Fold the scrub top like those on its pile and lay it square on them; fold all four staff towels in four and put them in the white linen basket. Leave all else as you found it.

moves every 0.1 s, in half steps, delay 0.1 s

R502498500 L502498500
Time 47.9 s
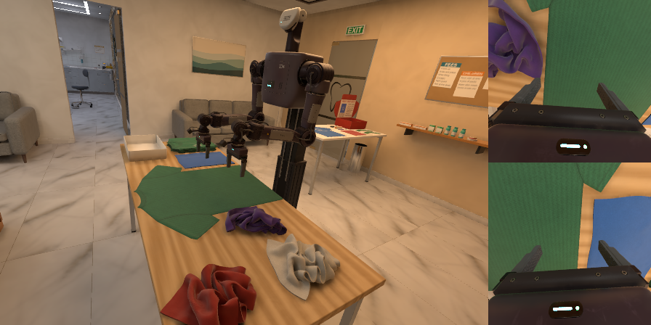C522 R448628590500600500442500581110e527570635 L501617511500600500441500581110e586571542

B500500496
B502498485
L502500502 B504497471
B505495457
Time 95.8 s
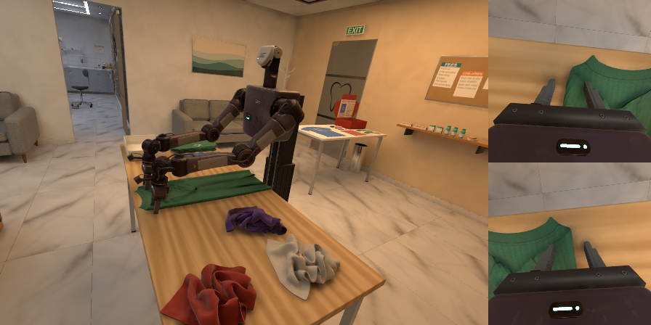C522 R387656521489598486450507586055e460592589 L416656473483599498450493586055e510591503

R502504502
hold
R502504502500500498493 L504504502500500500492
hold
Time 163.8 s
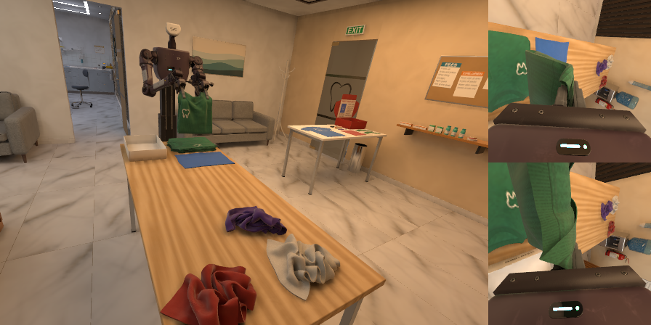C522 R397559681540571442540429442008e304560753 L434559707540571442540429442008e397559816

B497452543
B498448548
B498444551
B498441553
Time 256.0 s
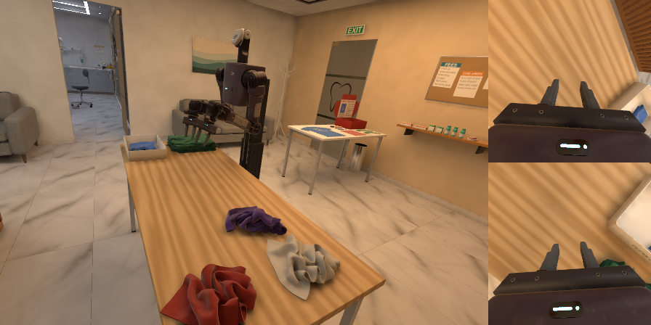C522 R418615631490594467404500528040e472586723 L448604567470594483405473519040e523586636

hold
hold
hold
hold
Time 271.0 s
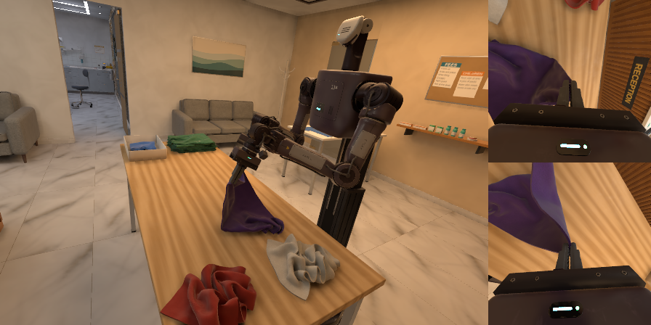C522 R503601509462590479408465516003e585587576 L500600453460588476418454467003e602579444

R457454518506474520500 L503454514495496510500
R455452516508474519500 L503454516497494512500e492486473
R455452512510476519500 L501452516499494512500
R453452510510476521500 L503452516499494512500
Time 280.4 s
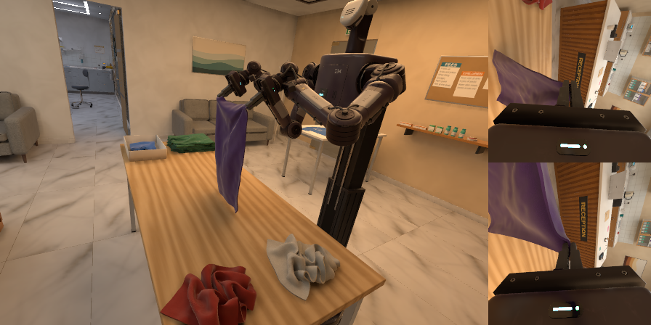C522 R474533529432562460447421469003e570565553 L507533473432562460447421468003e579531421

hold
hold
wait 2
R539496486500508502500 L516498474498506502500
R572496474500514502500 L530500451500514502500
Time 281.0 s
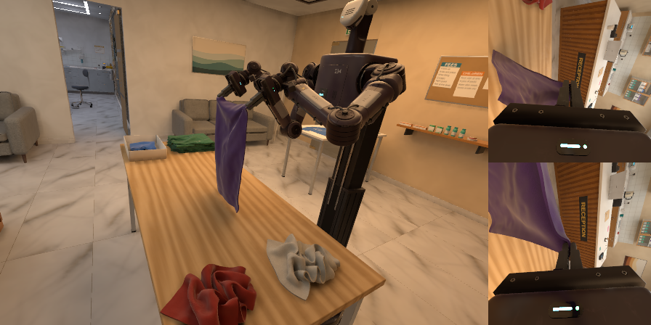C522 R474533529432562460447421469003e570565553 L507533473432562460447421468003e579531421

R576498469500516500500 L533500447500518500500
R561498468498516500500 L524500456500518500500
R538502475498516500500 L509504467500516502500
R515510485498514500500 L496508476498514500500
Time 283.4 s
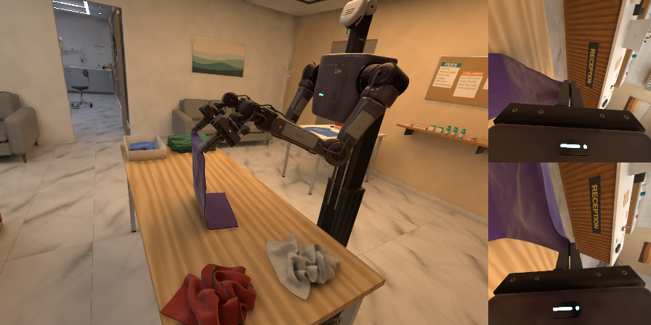C522 R447573506431569476435427477003e562563556 L469573444431568475436427477003e592561459

R465546487502500498500 L463544487502502496500
R465546489502500498500 L465544487
R465546487500500498500e470474475 L465546487
R467546487500500498500e467472473 L467548487500500498500
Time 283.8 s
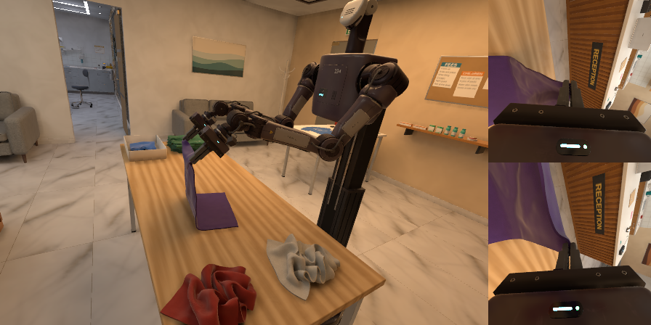C522 R439583503433570476434429476003e558560553 L461582442433570476434428477002e587559461

R467548487500500498500 L467548487
R467550489500500498500 L469548487500500498500
R469548487500500498500 L469548487502500498500
R471544489 L471546489
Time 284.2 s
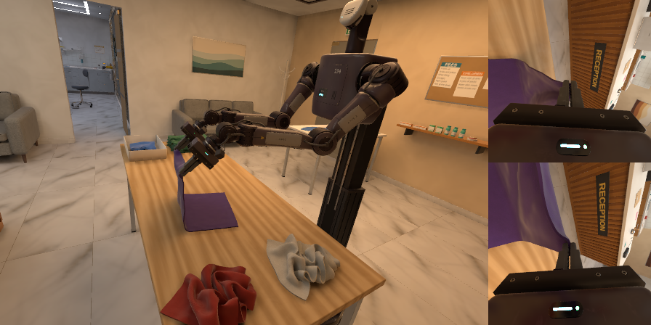C522 R430595500434571476433430476003e549553548 L452595438434571476433430476002e577551462

R484526495 L483526493
R498506500
hold
R508496501502500498500 L510496501500500498500
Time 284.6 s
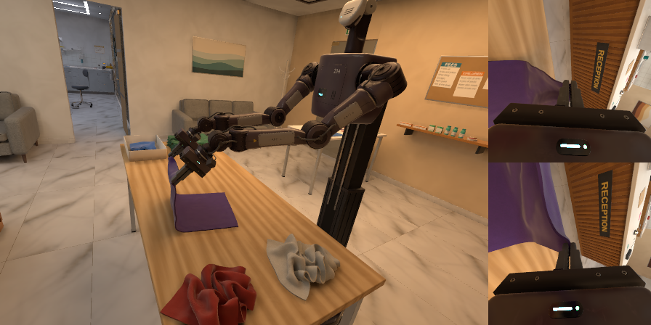C522 R426601498434571476433430476003e546550548 L448600437434571477433430476002e574548461

L506498499
R502498502
hold
hold
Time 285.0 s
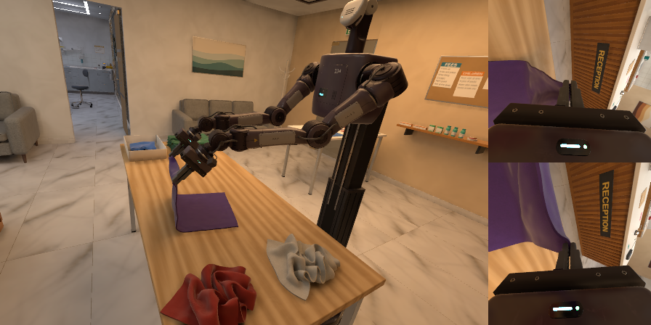C522 R426601498435572477432431476003e546549547 L448600437434572477432430476002e574548461

hold
hold
hold
hold
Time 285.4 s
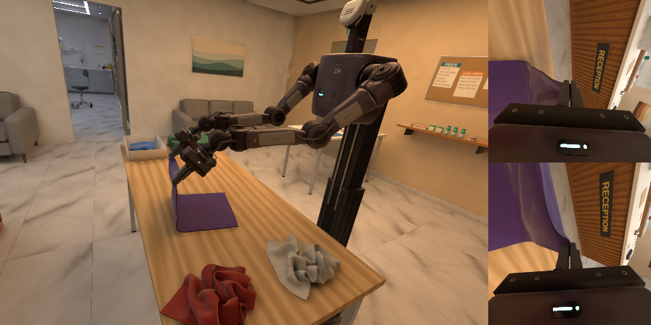C522 R426600498435572477432431476003e546550547 L448600437434572477432430476002e574548461

hold
hold
hold
hold
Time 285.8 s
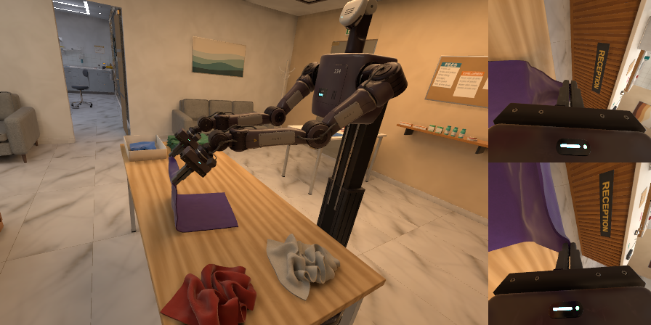C522 R426601498435572477432431476003e546549547 L448600437434572477432430476002e574548461

hold
hold
hold
hold
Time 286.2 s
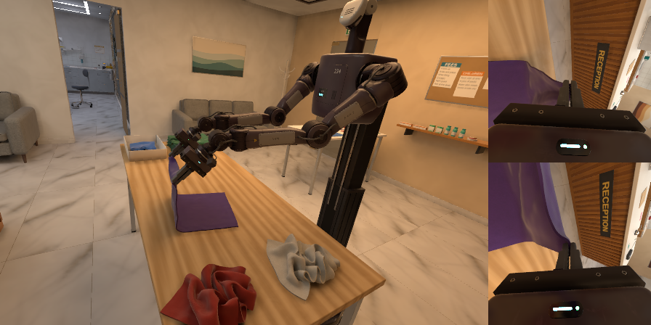C522 R426600498435572477432431476003e546550547 L448600437434572477432430476002e574548461

hold
hold
hold
R523506514500504500500 L517506511500502500500
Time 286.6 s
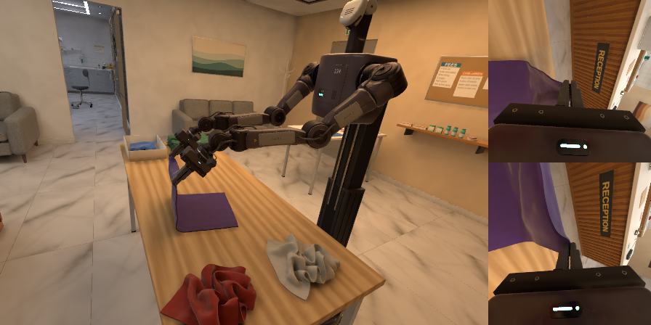C522 R426600498435572477432431476003e546549547 L448600437434572477432430476002e574548461

R542516524500506500500 L528516522500504500500
R551522530500506500500 L537520527500506500500
R547520530 L536520525500506500500
R545526528500504500500 L534526523500506500500e524520500
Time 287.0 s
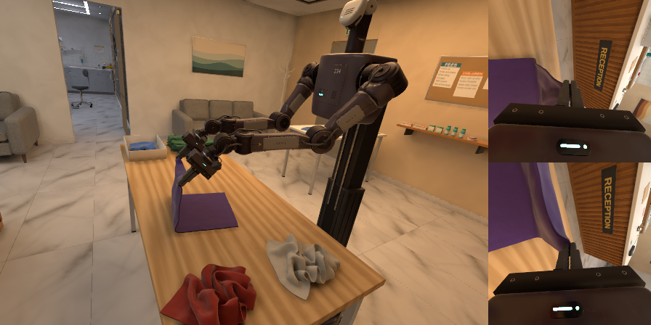C522 R434604503434572479431431478003e553556550 L454604441434572479432430478002e579553463

R542528524500506500500 L534528521
R540530521 L536530517498502500500
R542532520e537518507 L538532517
R544534518498500502500 L542532516
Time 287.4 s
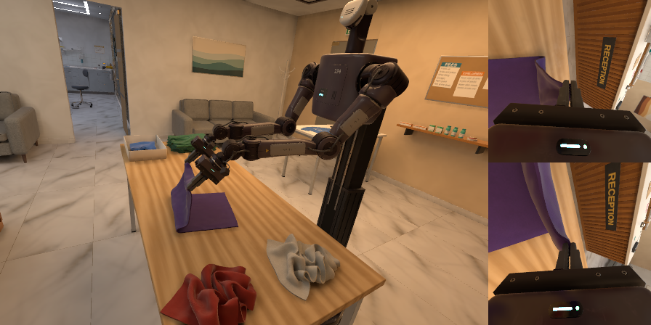C522 R443611508433572481431431479003e562562554 L461611446433572480431430480002e586558464

R543534514 L543534514500500502500
R543536512 L545536512
R543538510 L545540512498502502500
R543540510498500502500 L545540510
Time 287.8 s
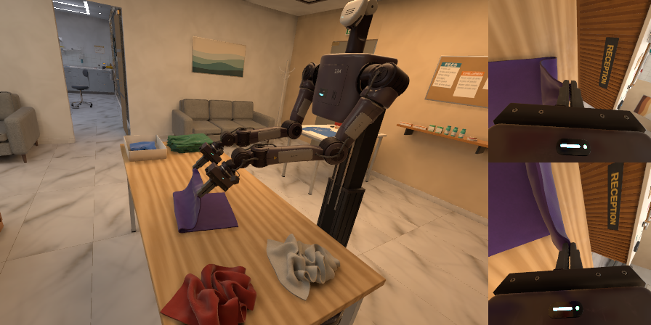C522 R454620511433571480432430480003e573567557 L471620449432570480432429480002e597565467

R543540508 L545540508500500502500
R543540510500502502500 L543538510
R543538510500502502500 L543538510498500502500e528510500
R541538510498500502500 L541538510e528508498
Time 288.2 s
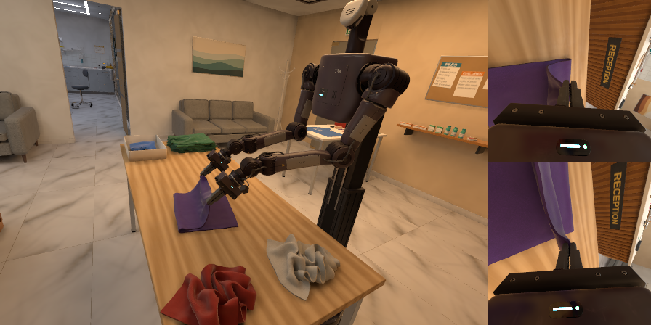C522 R461628513431570480433429480003e579569559 L479628451431570480433428480002e604567468

R539536511498500502500 L541538510e526506502
R539536513 L539538513500500502500e522506504
R539536511500500502500 L537536511
R539538511 L539538511498500502500
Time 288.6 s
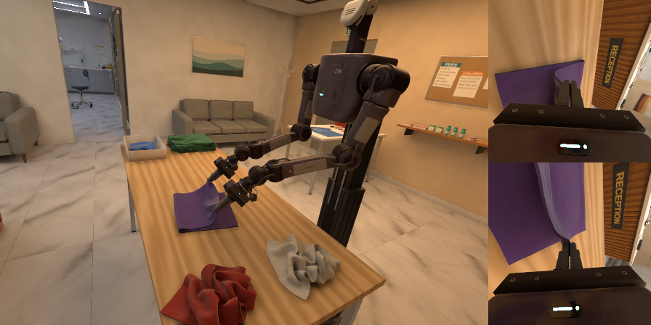C522 R471638516430569479434427481003e587570563 L489638454430569479434427480002e612569469

R539538513498500502500e522500502 L539538511
R541536512498500502500 L541538512498502502500
R545536512498500502500 L543536512
R547536514 L547536514500500502500
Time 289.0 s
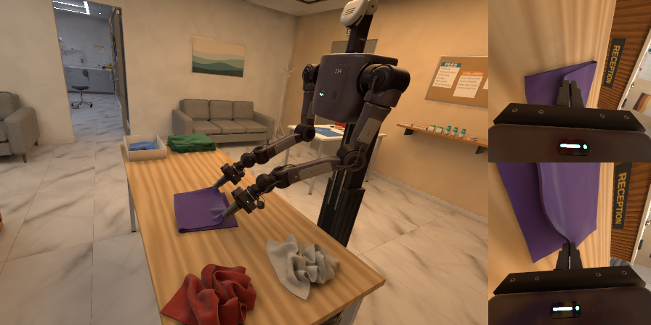C522 R480646518429568479435426481003e593570564 L497646456429567479435426481002e618570470

R547534514 L548534516
R531520509 L531520511
hold
hold
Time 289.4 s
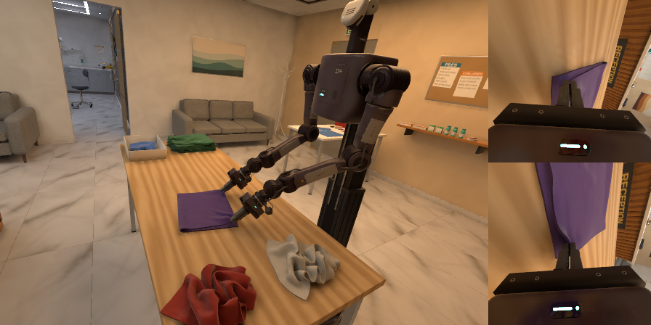C522 R486651520429567478436426481003e597570566 L504651458429567479436426481002e622571471

hold
L502498500
hold
hold
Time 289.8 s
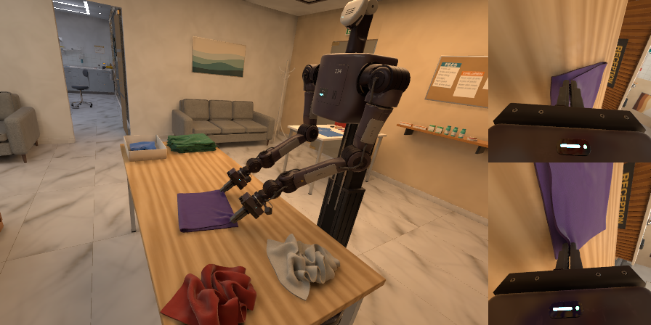C522 R486651520429567479435426481003e597570566 L504651458429567479436426481002e622571471

hold
R502498500
hold
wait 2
R506498503 L508498499
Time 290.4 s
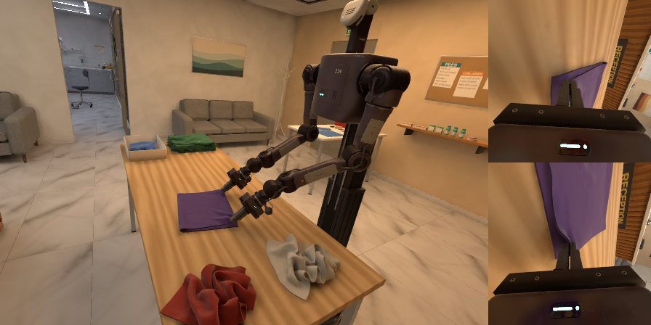C522 R486651520429567479435426481003e597570566 L504651458429567479436426481002e622571471

R509498507500500502515 L512498499500500500515
R507498507
L504500500
hold
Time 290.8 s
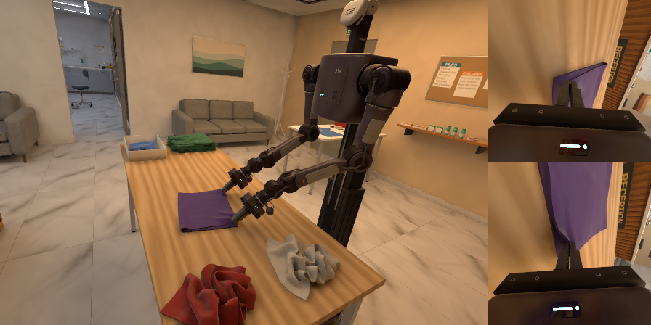C522 R487651521429567479436426481010e598570567 L505651458429567479436426480017e623571471

hold
L502498500
hold
hold
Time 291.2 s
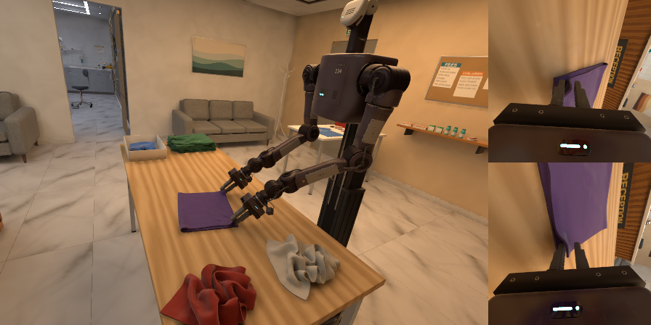C522 R487651521429567479436426481018e598570567 L505651458429567479436426481017e623571471

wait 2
R506498501 L506498501
R521494506 L521496506
R533490509 L533490509
R539484513 L539484511e540502498
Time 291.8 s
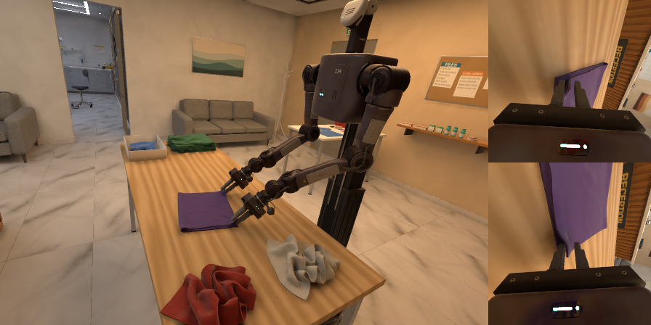C522 R489651522429567479436426481018e600570567 L507651458429567479436426481017e625571471

R537480511500502498522 L537480511500500500522
R521476506503502490500 L523476506501500492500
R504472502506500481500 L506472501504500482500
R496466500508498477500e495500488 L496466498506500477500
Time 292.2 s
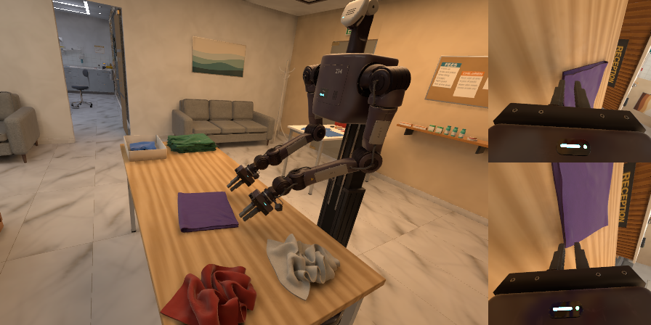C522 R496646524431569480433428481018e607570569 L514646460431569479434428480018e633571472

R496458498508500477500 L496458498508500475500
R498448498506500477500 L498448500508500475500
R498446498506500477500 L498444500506500479500
R500464500503500486500 L498464500505500488500
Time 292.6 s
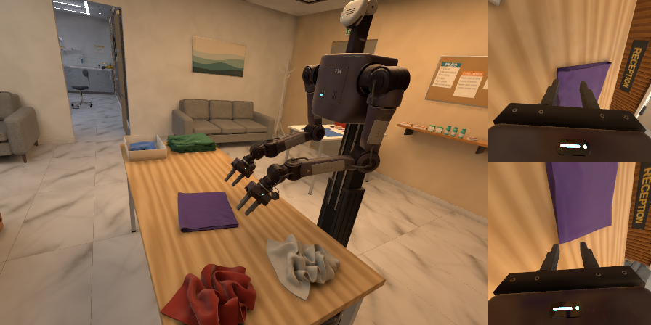C522 R494638523444581483422442477040e605570567 L513638460444581484422442477039e631571472

L500488500
hold
hold
hold
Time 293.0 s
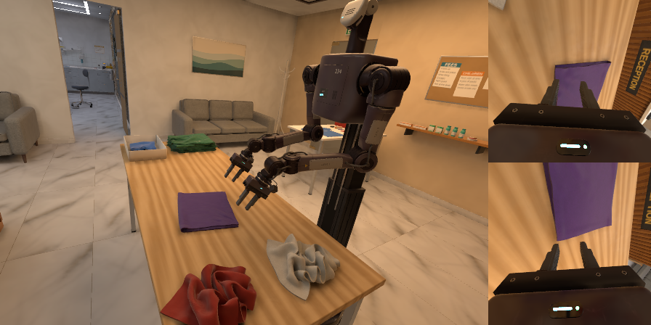C522 R494633523449585484419447476040e604570567 L512633460449585485419447476039e629571472

hold
R500500500 L500500500
L500500498
R500500500
R500500500502500500500
hold
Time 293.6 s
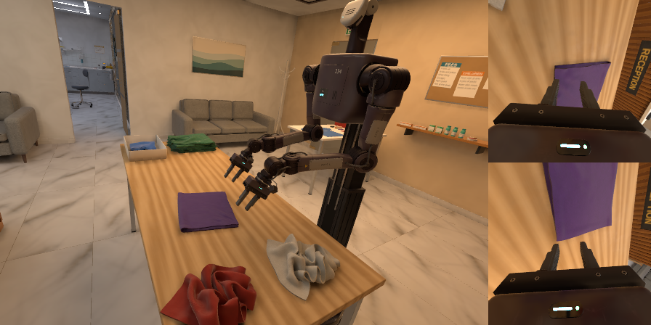C522 R494634523449585484418447476040e603570567 L512634459449585485419447476039e628571472

R502498502
Re493502515
Re478504544
Re466504565
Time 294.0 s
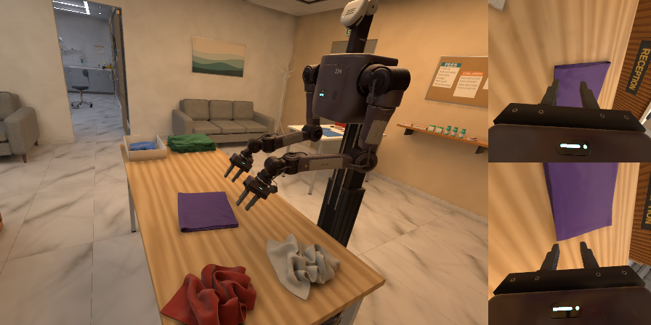C522 R494634523450585485418447476040e602570568 L512633459449585485419447476039e628571472

Re458500570
R500498500498500500500e454496568
Re451492563
Re449490557
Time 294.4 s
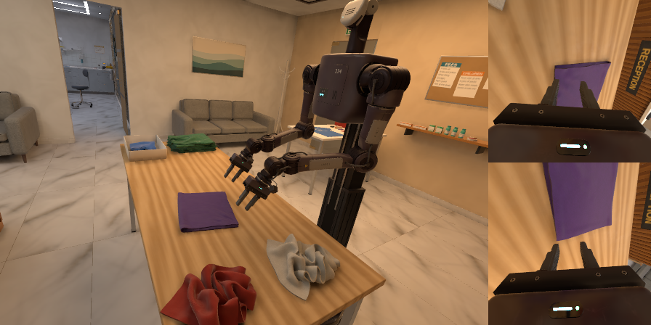C522 R494634524449585485418447476040e591570587 L512634460449585485419447476039e628571472

Re446486553
Re446482549
Re444478543
R504498498e443476537
